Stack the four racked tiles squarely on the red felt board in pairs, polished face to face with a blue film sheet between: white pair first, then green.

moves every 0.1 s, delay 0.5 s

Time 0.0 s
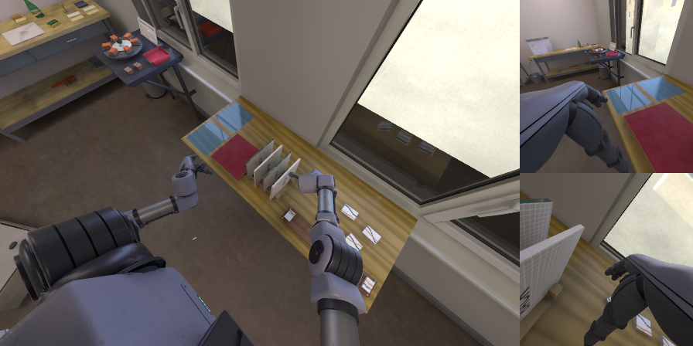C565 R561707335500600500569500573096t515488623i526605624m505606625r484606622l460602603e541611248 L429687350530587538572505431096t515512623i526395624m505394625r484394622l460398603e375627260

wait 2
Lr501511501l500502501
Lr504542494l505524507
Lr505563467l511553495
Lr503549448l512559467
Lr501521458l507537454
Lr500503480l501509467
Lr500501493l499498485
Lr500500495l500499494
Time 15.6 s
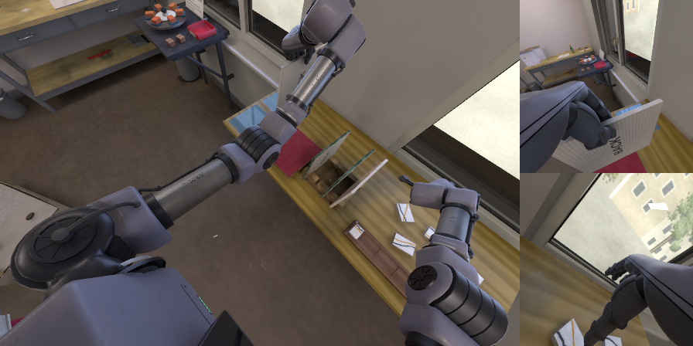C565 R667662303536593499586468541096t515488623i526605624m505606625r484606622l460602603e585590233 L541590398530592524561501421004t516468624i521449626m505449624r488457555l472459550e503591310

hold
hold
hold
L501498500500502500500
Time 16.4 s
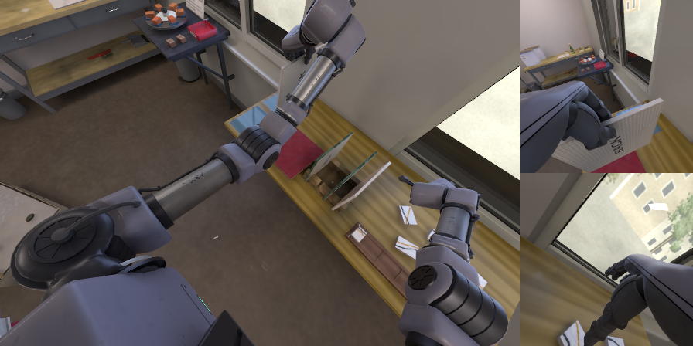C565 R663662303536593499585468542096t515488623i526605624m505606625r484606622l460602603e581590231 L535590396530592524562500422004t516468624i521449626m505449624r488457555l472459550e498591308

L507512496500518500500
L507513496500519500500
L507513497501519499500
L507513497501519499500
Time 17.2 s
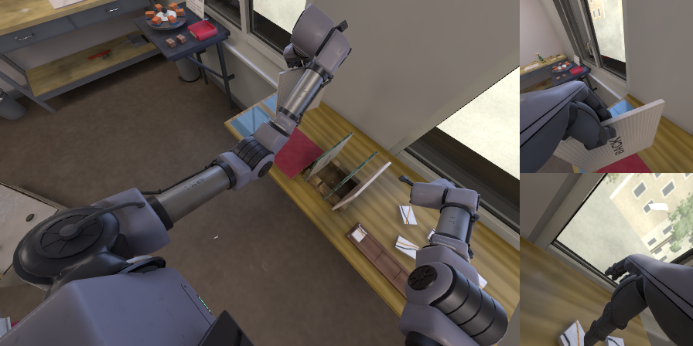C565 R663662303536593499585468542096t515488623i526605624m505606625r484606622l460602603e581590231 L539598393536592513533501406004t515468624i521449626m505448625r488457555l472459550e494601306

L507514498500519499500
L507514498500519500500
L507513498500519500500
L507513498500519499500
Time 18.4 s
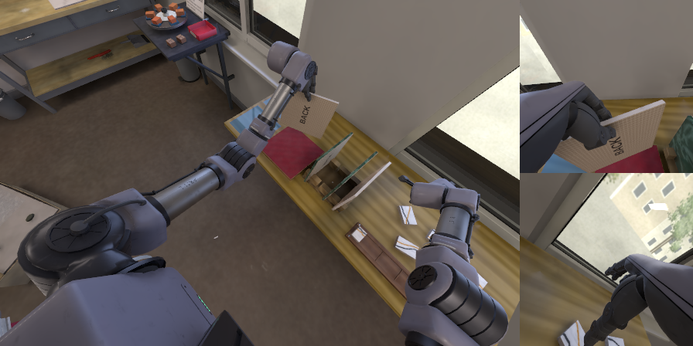C565 R663662303536593499585468542096t515488623i526605624m505606625r484606622l460602603e581590231 L548621387535592483453502412004t515468624i521449626m505448625r488457555l472459550e482611310

L502515501500507500500
L501514501500504500500
L500513502
L500509502
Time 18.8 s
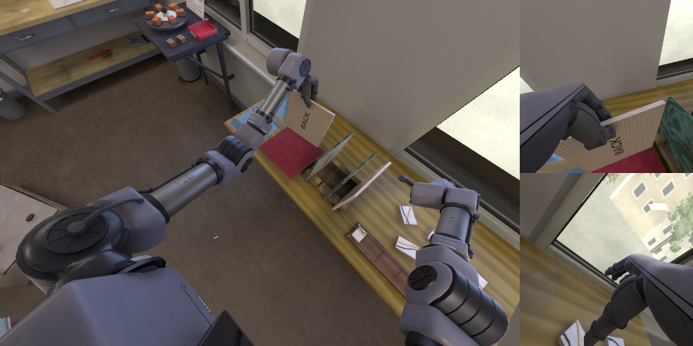C565 R663662303536593499585468542096t515488623i526605624m505606625r484606622l460602603e581590231 L551628386530592474431502427004t515468624i521449626m505448625r488457555l472459550e481607313

L500505501
hold
hold
hold
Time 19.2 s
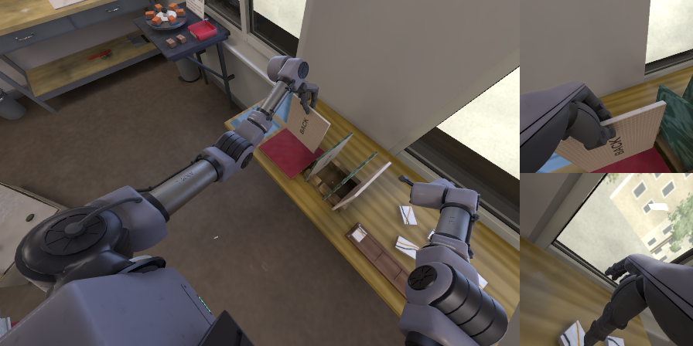C565 R663662303536593499585468542096t515488623i526605624m505606625r484606622l460602603e581590231 L552636385526592471423502436004t515468624i521449626m505448625r488457555l472459550e481605315

hold
hold
hold
hold
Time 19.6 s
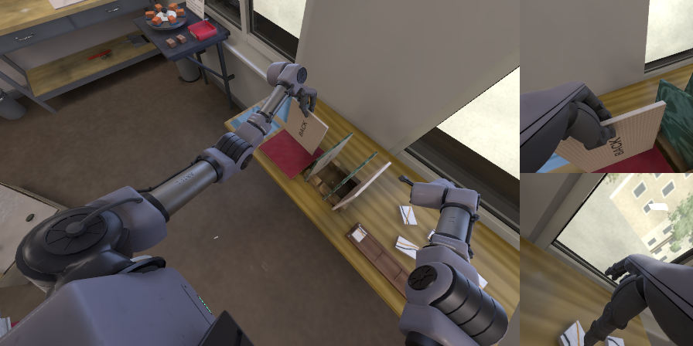C565 R663662303536593499585468542096t515488623i526605624m505606625r484606622l460602603e581590231 L551640385526592471423502436004t514468624i521449626m505448625r488457555l472459550e481606314

Lt508465483i498525486
hold
hold
L501498501500499500500
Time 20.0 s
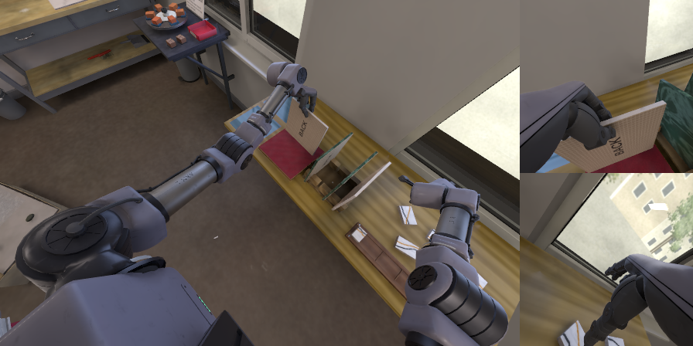C565 R663662303536593499585468542096t515488623i526605624m505606625r484606622l460602603e581590231 L551640385527592471423502436004t515468624i521449626m505448625r488457555l472459550e481606314

L501501501501499499500
L501505501502498497500
L498506500503497495500
L492505495505497492500
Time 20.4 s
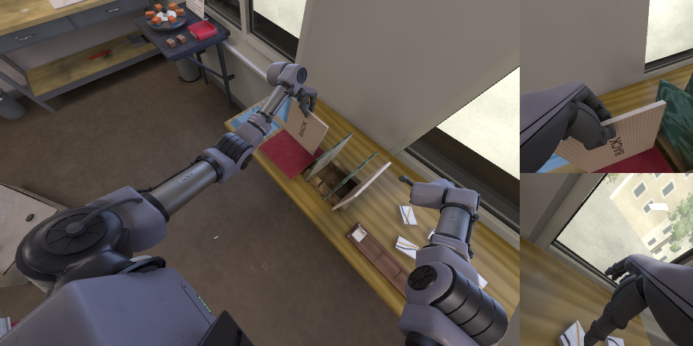C565 R663662303536593499585468542096t515488623i526605624m505606625r484606622l460602603e581590231 L552640385527592471423502436004t515468624i521449626m505448625r488457555l472459550e481606314

L484504488508498489500
L477504482510499487500
L474503480511500486500
L473505480512501485500
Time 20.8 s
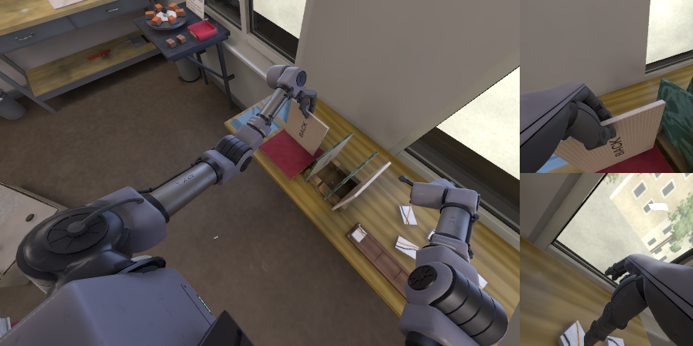C565 R663662303536593499585468542096t515488623i526605624m505606625r484606622l460602603e581590231 L552642385529592473424504435004t515468624i521449626m505448625r488457555l472459550e480609313

L473509479512501485500
L474512479512500485500
L475515480511500485500
L475518480512500485500i498526486m500509495
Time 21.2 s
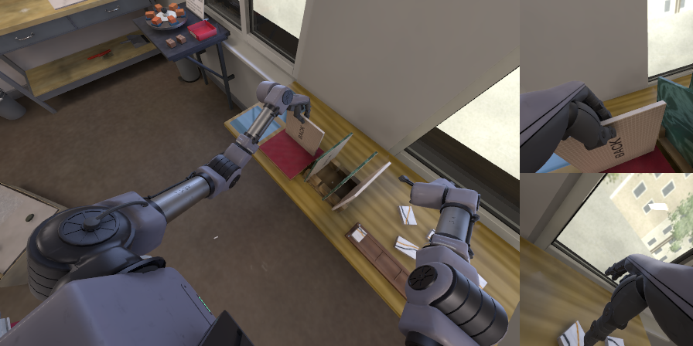C565 R663662303536593499585468542096t515488623i526605624m505606625r484606622l460602603e581590231 L547645380542589484428522434004t515468624i521449626m505448625r488457555l472459550e468626305

L476521481512501485500
L478524482511501486500
L480524485510501488500
L481526486509502492500
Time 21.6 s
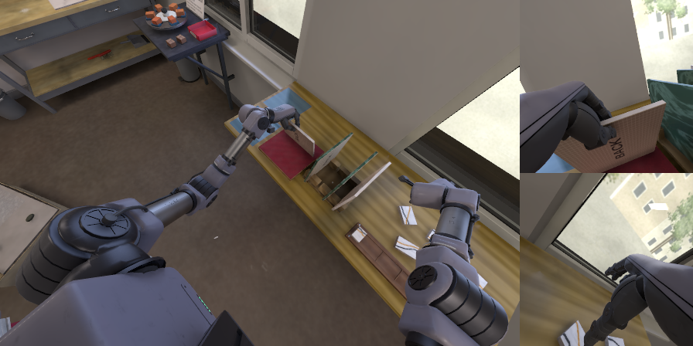C565 R663662303535593499585468542096t515488623i526605624m505606625r484606622l460602603e581590231 L537648372560580499435548441004t515468624i521449625m505449625r488457555l472459550e448640294

L482527487509503496500
L483528488508504500500
L486528490507505502500
L488530491507504503500t507463482i498524486m500506497
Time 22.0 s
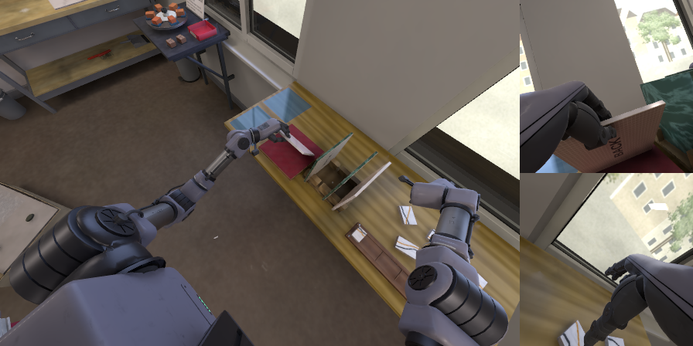C565 R663662303536593499585468542096t515488623i526605624m505606625r484606622l460602603e581590231 L528655364575565511447569451004t516468624i521450626m505449624r488457555l472459550e428645285

L490530492506504503500
L492529493505503504500
L494528495505503504500t505469489i499517491m500504499
L496525497504502505500t501488497i499506497m500502499
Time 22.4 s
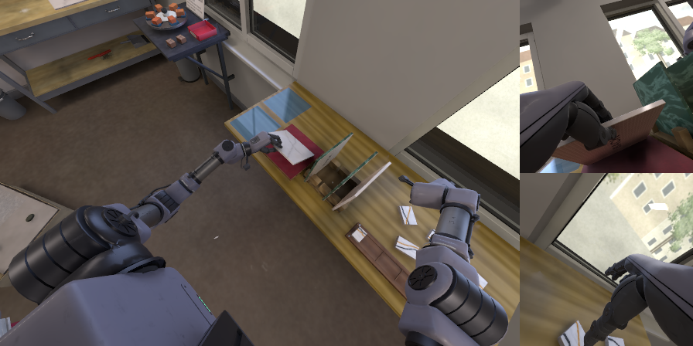C565 R663662303536593499585468542096t515488623i526605624m505606625r484606622l460602603e581590231 L520666358580558516451579462004t515469624i521451625m505450624r488457555l472459550e416643284

L497523498503501505500t499500500i500499500m500500499
L499519498502501505500t499499499m500500499
L500514499t500496499
L500509501500501502500i500499500m500499500
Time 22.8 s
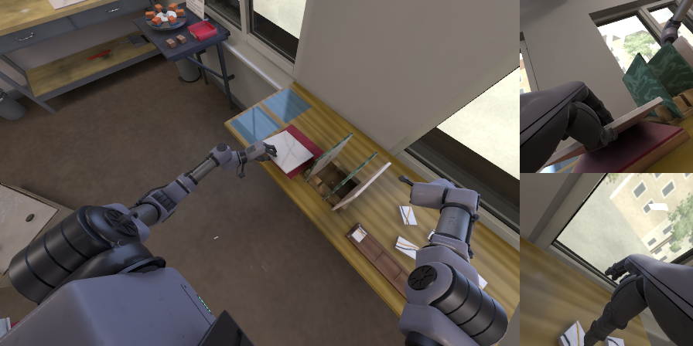C565 R663662303536593499585468542096t515488623i526605624m505606625r484606622l460602603e581590231 L516678355579558518447580472006t516472624i521451625m505449624r488457555l472459550e415643284

L501507501t501496499i500496500m500496501
L501505501i501486501m500488501r500502504l500502504
L501505500t500498499i502483500m500483501r500503506l500501504
L500503499500500502500i502483499m500487501r500503507l500501504
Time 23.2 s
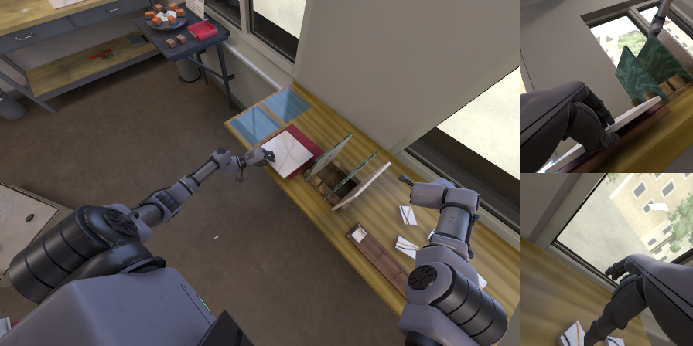C565 R663662303536593499585468542096t515488623i526605624m505606625r484606622l460602603e581590231 L515688353577560521444580478015t515479625i521450625m505449623r488457555l472459550e418644283

L498501498i501493500m500495501r500501506l500501505
L496501496499500503500i500499500
L495501495r500499503l500501503
L495502495499500503500i500502500l500501502
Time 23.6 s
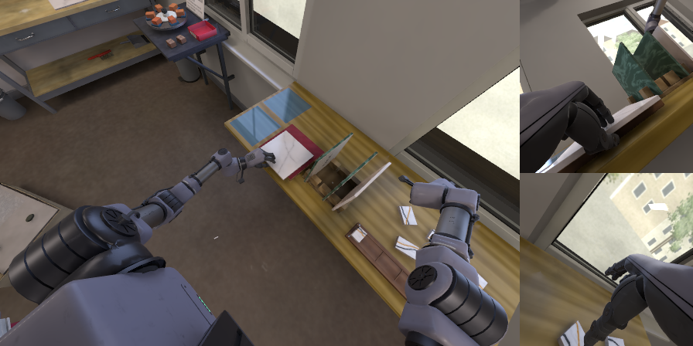C565 R663662303536593499585468542096t515488623i526605624m505606625r484606622l460602603e581590231 L515691353577561520443579479020t516478625i521444625m505443624r488458556l472460551e420644284

L494503496
L495502496499500502500t499501501
L497502497t499503501
L499502499500500501500
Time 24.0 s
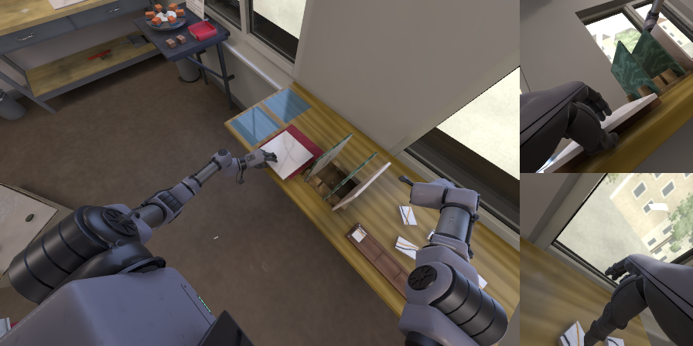C565 R663662303536593499585468542096t515488623i526605624m505606625r484606622l460602603e581590231 L514692352575563520441578478031t516477624i523430625m505432625r489461564l473462558e419644283

Lt499505501
Lt499507501
hold
L499500499t499508501
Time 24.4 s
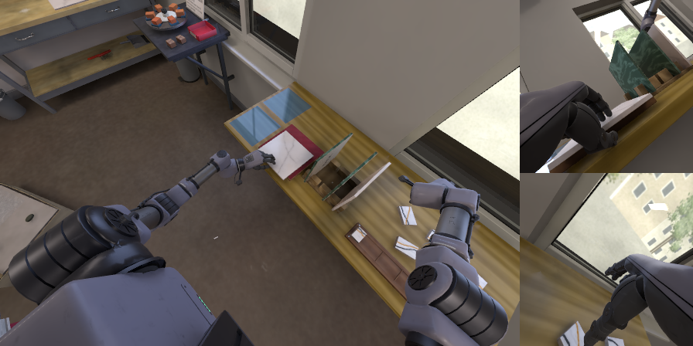C565 R663662303536593499585468542096t515488623i526605624m505606625r484606622l460602603e581590231 L512692351573565519439576477028t515474624i522432625m505432625r489460566l473463560e417644281

L499498499t499509501
L500495499t499509501
L500491499t499508501
L501487498
L502487500t500499500
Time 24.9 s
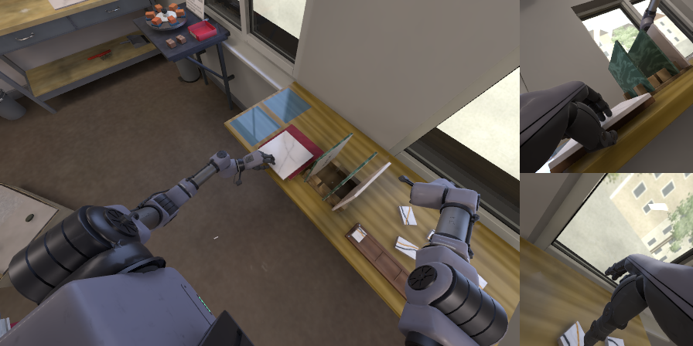C565 R663662303536593499585468542096t515488623i526605624m505606625r484606622l460602603e581590231 L512693350573566519438575477027t515473624i522432625m505432625r489460566l473463560e416644281

L505490502t501494499
L508494506t501493499
L511497508t501494500
L514499511t500493500
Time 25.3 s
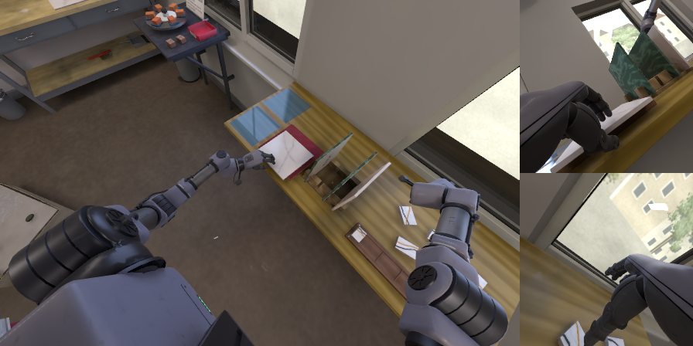C565 R663662303536593499585468542096t515488623i526605624m505606625r484606622l460602603e581590231 L512690350573566519438575477035t514482625i522432625m505432625r489460566l473463560e415644280

L516499512t500493499
L515499512t500493499
L512498510t500492499
L509499508
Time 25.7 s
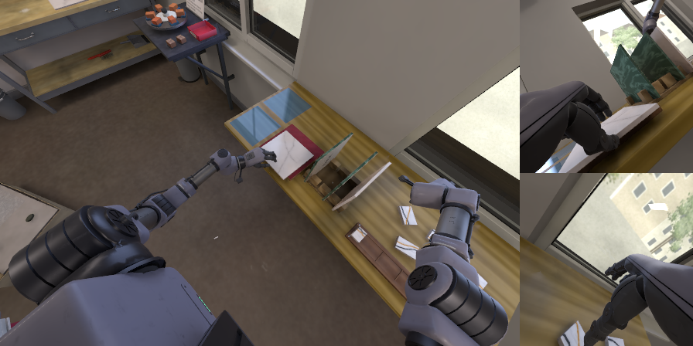C565 R663662303536593499585468542096t515488623i526605624m505606625r484606622l460602603e581590231 L514686351573566519438575477033t515480625i522432625m505432625r489460566l473463560e415644280

L506499505t499494499
hold
L500498499
L495494496
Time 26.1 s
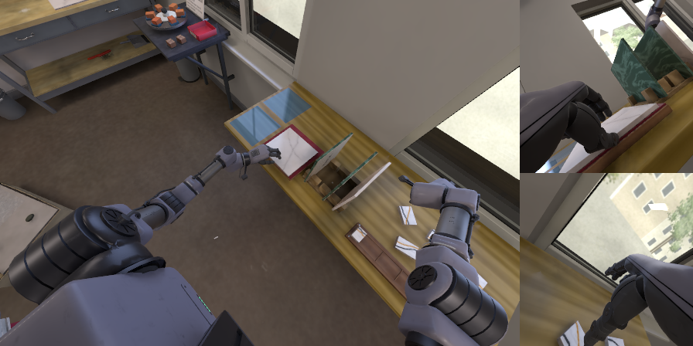C565 R663662303536593499585468542096t515488623i526605624m505606625r484606622l460602603e581590231 L519686355573566519438575477029t516476625i522432625m505432625r489460566l473463560e421645283

L491489493t500501500
L489481491t500503500
L489474491t500504500
L492475493
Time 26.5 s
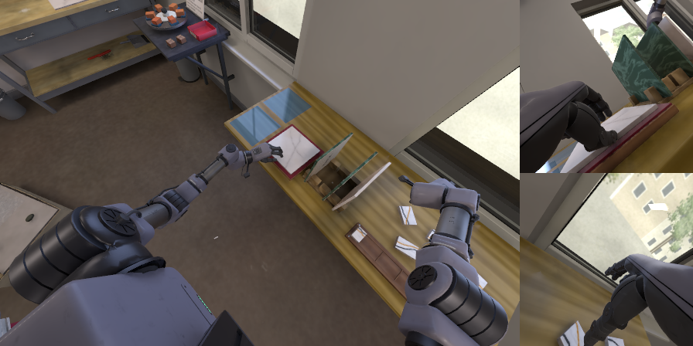C565 R663662303536593499585468542096t515488623i526605624m505606625r484606622l460602603e581590231 L521686357573566519438575477025t515472624i522432625m505432625r489460566l473463560e425645285

L495482496
L499490498
hold
L500500500
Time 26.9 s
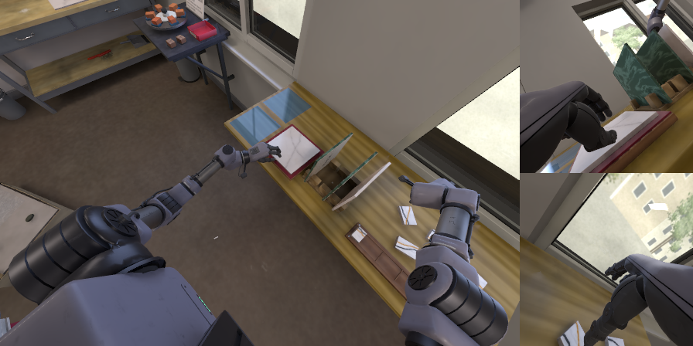C565 R663662303536593499585468542096t515488623i526605624m505606625r484606622l460602603e581590231 L518680354573566519438575477025t515472624i522432625m505432625r489460566l473463560e419644282

hold
hold
hold
L500501500
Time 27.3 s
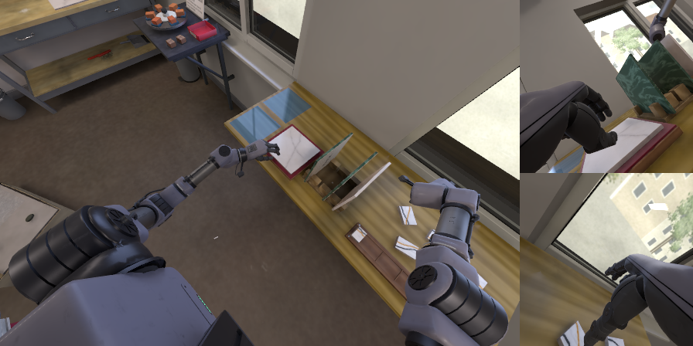C565 R663662303536593499585468542096t515488623i526605624m505606625r484606622l460602603e581590231 L516673353573566519438575477027t515474624i522432625m505432625r489460566l473463560e413643281

L499501499
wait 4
Lt500504502i500495502m500504498
Lt500515503i501483503m500516486
Lt500528501i502474501m500523469
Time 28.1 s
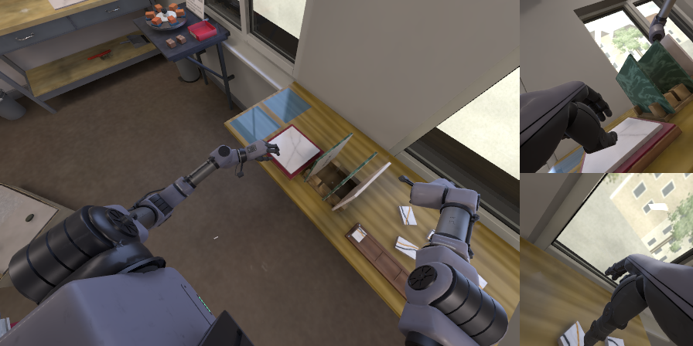C565 R663662303536593499585468542096t515488623i526605624m505606625r484606622l460602603e581590231 L515674352573566519438575477027t515474624i522432625m505432625r489460566l473463560e412643281

Lt501531498i503472498m500518459
Lt501523496i502480496m500507467
Lm500502485
Lm500501494
Lm500500497
hold
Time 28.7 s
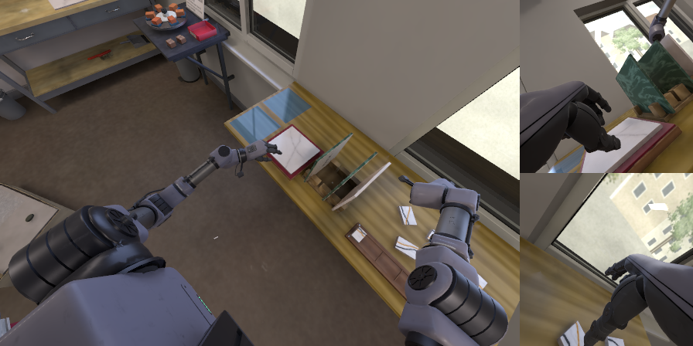C565 R663662303536593499585468542096t515488623i526605624m505606625r484606622l460602603e581590231 L516674352573566519438575477043t514490627i524415628m505449609r489460566l473463560e412643281

hold
hold
L496504502498499502500t500492502i500500499
L490508505496499503500t500489502i500504500
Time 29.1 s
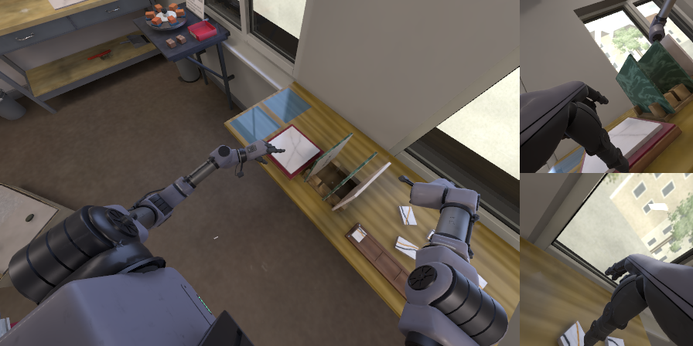C565 R663662303536593499585468542096t515488623i526605624m505606625r484606622l460602603e581590231 L516674352573566519438575477069t515512623i525399626m505457577r489460566l473463560e412643281

L482513509493498506500t500487501i500506499
L475518513490497509500t500488500i500505499
L469521515487495511500t500490499i500504498
L465521517486493511500t500490500i500505499
L462521518486492511500t499490500i499508500
